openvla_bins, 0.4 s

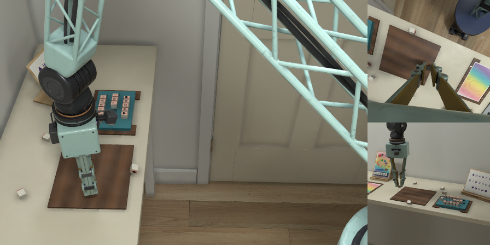R -231 149 1212, -1 71 70, 22 69 -69, 17. Base. Camera 1035, 1 -71 -70

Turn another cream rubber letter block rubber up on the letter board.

143 130 128 131 186 135 14 128 128 128
